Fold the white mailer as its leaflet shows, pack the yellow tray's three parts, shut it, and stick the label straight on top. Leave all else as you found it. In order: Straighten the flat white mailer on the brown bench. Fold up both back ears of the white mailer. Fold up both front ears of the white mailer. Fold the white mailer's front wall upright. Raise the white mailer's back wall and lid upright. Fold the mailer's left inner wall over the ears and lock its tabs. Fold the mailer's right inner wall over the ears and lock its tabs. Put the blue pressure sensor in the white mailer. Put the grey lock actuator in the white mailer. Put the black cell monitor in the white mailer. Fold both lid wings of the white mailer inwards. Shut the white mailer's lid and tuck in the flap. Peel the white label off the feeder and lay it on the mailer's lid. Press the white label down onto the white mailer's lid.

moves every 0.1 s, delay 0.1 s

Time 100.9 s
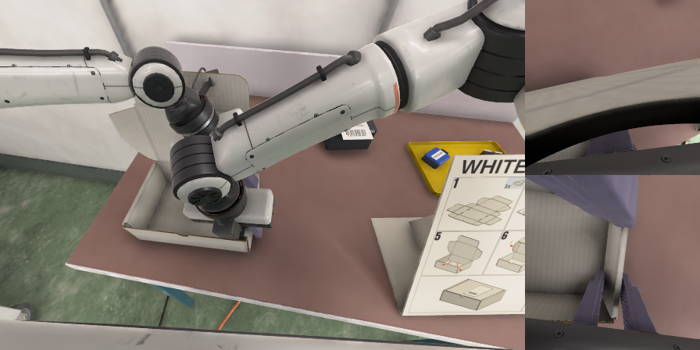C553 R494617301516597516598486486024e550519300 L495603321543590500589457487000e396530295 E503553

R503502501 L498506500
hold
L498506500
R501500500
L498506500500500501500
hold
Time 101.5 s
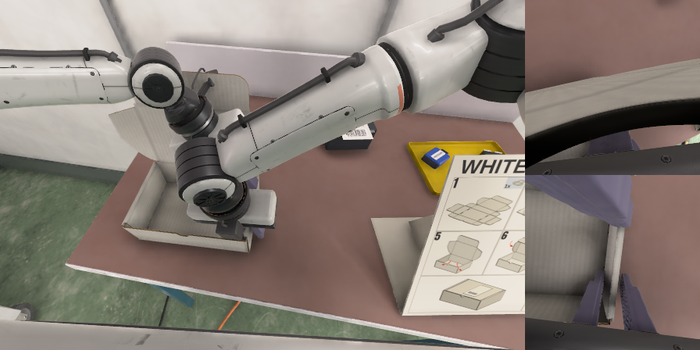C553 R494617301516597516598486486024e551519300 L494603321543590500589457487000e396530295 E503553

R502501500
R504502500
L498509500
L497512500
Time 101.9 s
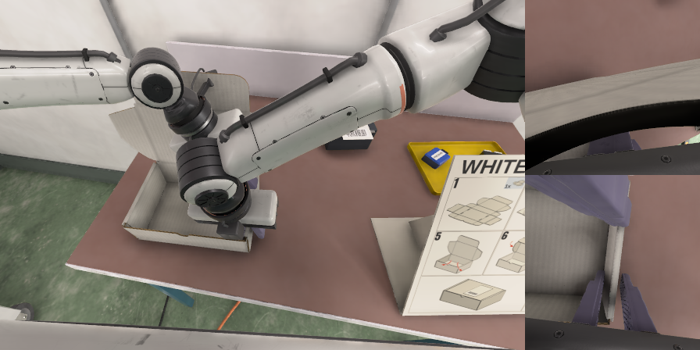C553 R495617301516597516598486486024e551519301 L494603321544590500589457487000e396530295 E503553

L496514500
L495517500
L495519500
L494521501
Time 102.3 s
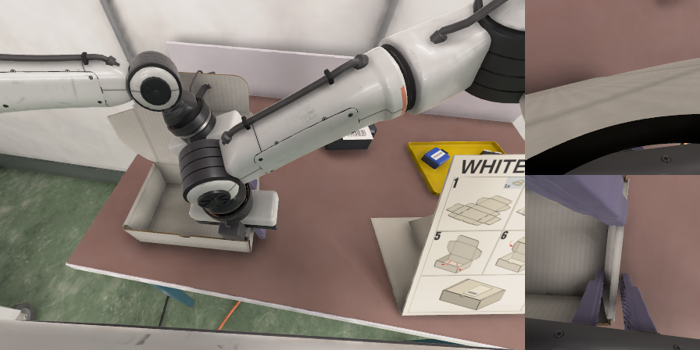C553 R495618301516597516598486486025e551519301 L494604322545589500589456487000e395531295 E503553

L494521501
hold
hold
hold
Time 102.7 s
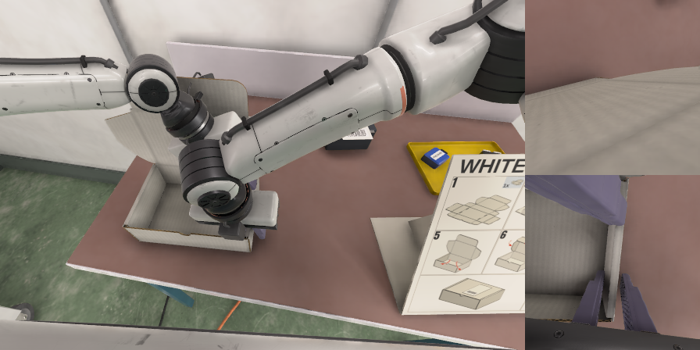C553 R495618302516597516598486486025e551519301 L494604322546589499588454487000e394532295 E503553

hold
R500500501500499503505 L496512500e504496503
R498499502500498507500 L498504500
R496499502500498509500 L499497500
R495495500500497509500 L496490500501500503500
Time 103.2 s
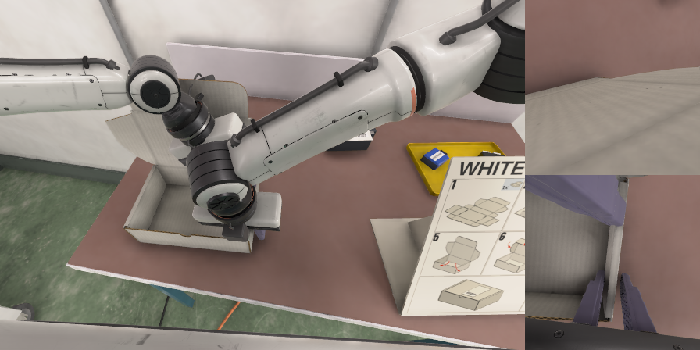C553 R494618301508598516599493488024e556520301 L493605321544590499589456487000e395531295 E503553

R496476498498498506500 L485481499502499504500
R500457497495500502513 L471479497502498507500
R508454499494500500500 L459483496503498510500
R518461504493500500514e528483492 L452488496503500511510e479485480
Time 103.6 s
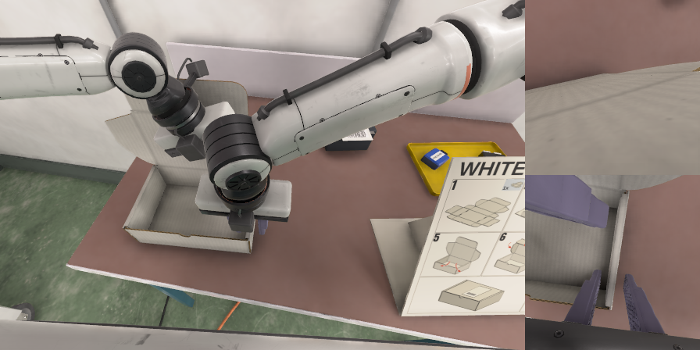C553 R493608301501599513599500490037e563515300 L487598321538592502592462488000e391526292 E503553

R533478511493500500500e538492491 L449492496504505510507e476490476
R544493518494501501509 L449494496505511508515e474497472
R548499522496503500500 L452498497506519505500e471504468
R547500524497505500500 L455501498507526502526e473508466
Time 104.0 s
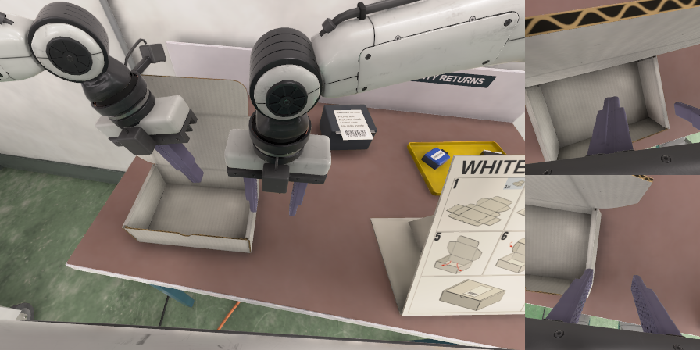C553 R507596305500600504599501489060e580511296 L465593319525596506595476479000e381522281 E503553

R545500527498508500500 L456502498507530500500
R545500529499510499500 L459503499507531499511
R544499531499512499500 L460503499507531499500
R544499532500513499503 L460503498507531499511
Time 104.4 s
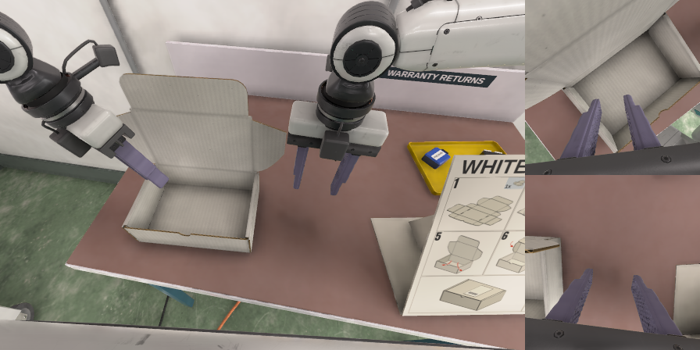C553 R527596317500600500598500478060e596514290 L445593318528596506577481439037e370526265 E503553

R544499531500513499500e519502488 L460503498507531499500
R544499530501513500500e516501489 L460503498507531499511
R545500527501513500500e515502489 L460503499508531499500
R548500524500514499500 L460503499508531499511
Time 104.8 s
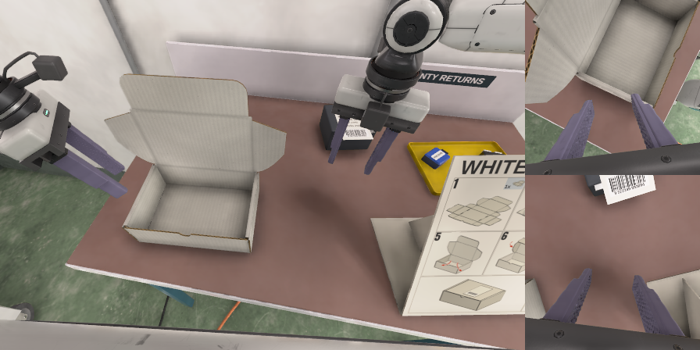C553 R547595331499600499591500459063e605516285 L427594317533595502540488409059e365530253 E503553

R550500519500514499500 L460503498507531499500
R551501515501515499500 L462503498507529499500
R552502512501515499500 L477502498505518500500
R552502511500515500500e513502487
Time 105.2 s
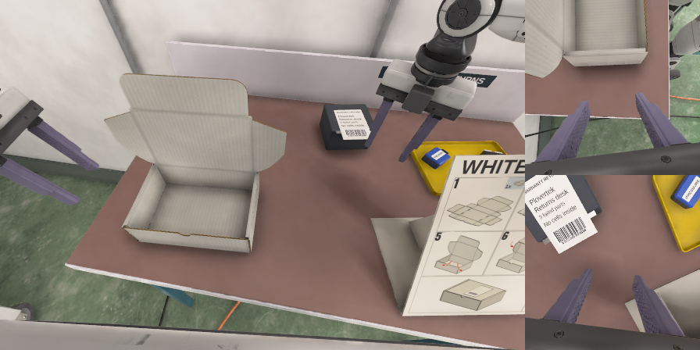C553 R569595340500600500580500440063e612518279 L410595316535594497495499400070e363532247 E503553

R552504511500514500500
R551507513500513499500
R550512515500511499500
R547515517500509499500 L500500501
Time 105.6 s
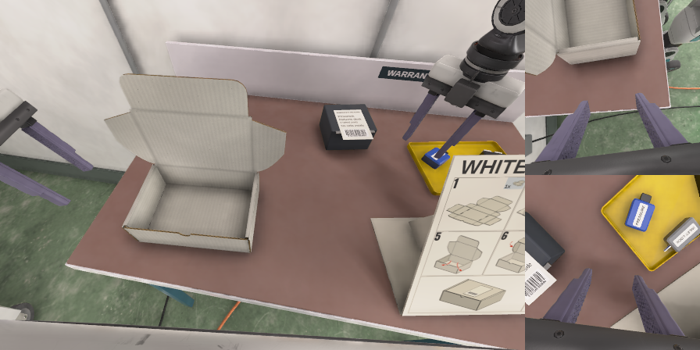C553 R592597345500600499565500424063e617520275 L408596316534594497490500401070e363532247 E503553

R546519519501508499500
R541520519501506499500e490513513 L500500500
R524513512e491505510
R507504505e496500505
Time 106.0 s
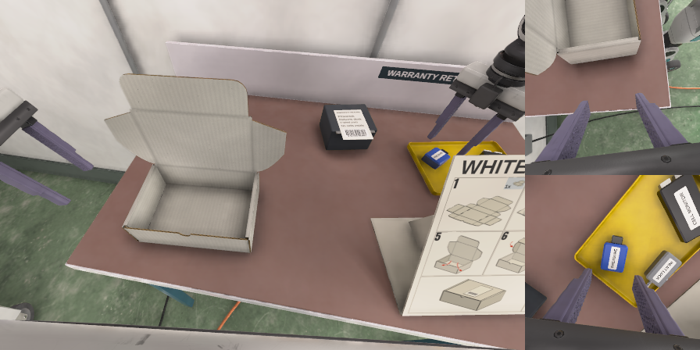C553 R613605352500600499555500417063e614526278 L408596316534594497490500401070e363532247 E503553

hold
hold
hold
hold
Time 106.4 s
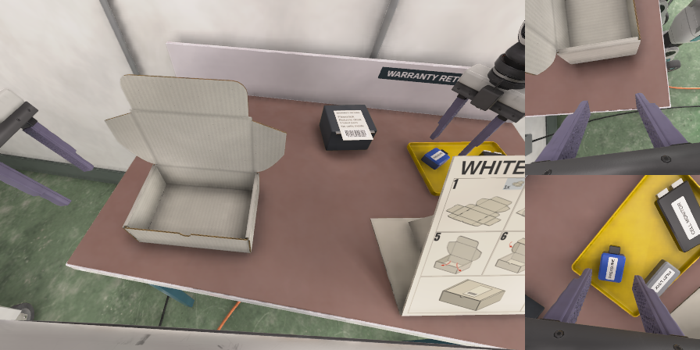C553 R614606353500600500555500416063e613527280 L408596316534594497490500401070e363532247 E503553

hold
L501500500
hold
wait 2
R500516502500501500500
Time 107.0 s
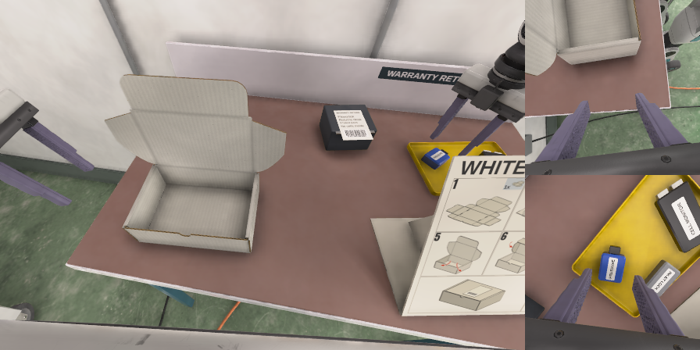C553 R614606354500600500555500417063e614527279 L408596316534594497490500401070e363532247 E503553

R501532504
R501535503
R501528501
R500515500
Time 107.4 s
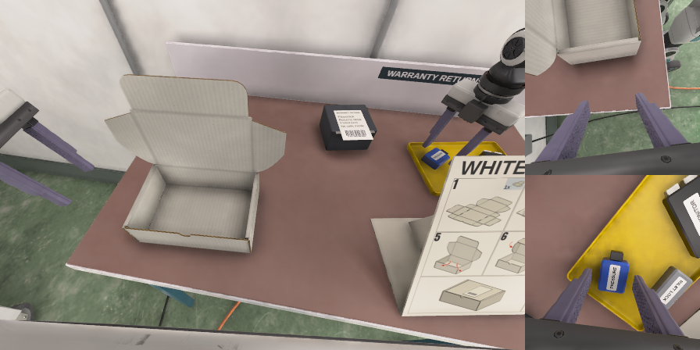C553 R615617354500600500554499416063e612532282 L408596316534594497490500401070e363532247 E503553

R500505500
hold
R500500500500500500460
R500500500500500501460
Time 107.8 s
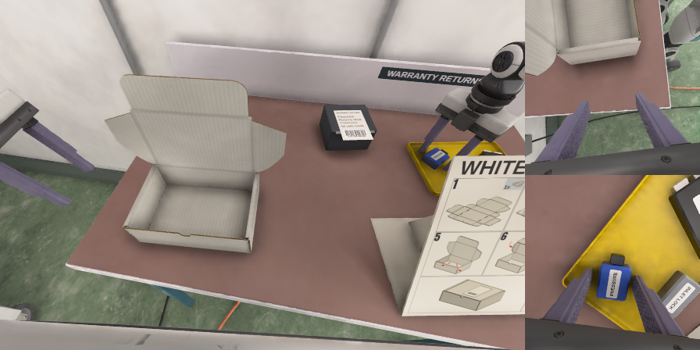C553 R615621355501600500554500416063e611534282 L408596316534594497490500401070e363532247 E503553

R500500500500500501460
R500500499500500500500
R500500499500500499460
R500500500500500500460
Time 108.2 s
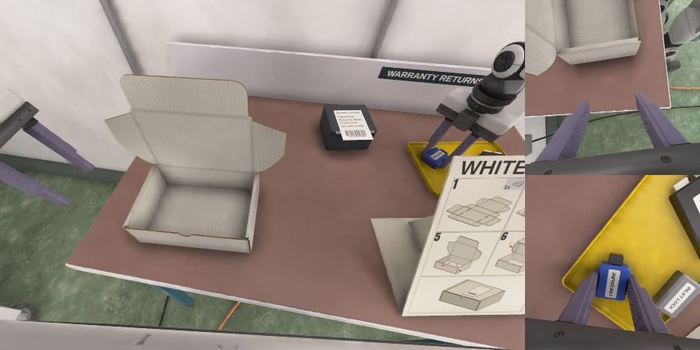C553 R615621354500600500554500416043e611534282 L408596316534594497490500401070e363532247 E503553

R500500500500500500490
R500500500500500500490
R500500500500500500490
hold
hold
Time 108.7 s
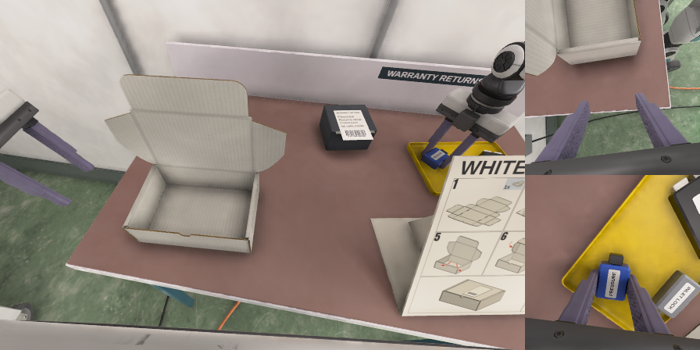C553 R615621354500600500554500416043e611534282 L408596316534594497490500401070e363532247 E503553

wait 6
R499477499
R497455498
R486452493500498500500e509474488
R474462486500496500500e510474487
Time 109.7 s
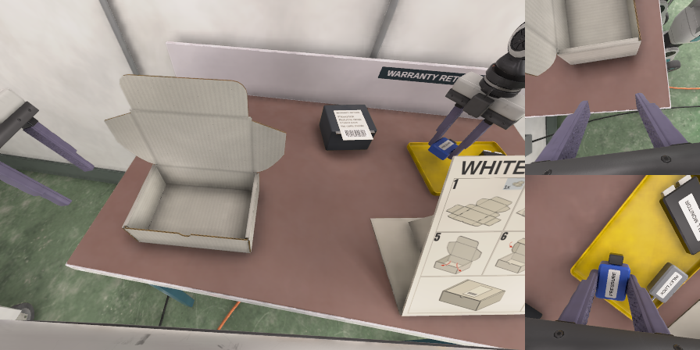C553 R613609354500600501555500416043e613530280 L408596316534594497490500401070e363532247 E503553

R463474482499495500500
R456483480499493501500
R453490481499491500500
R450493484499489501500
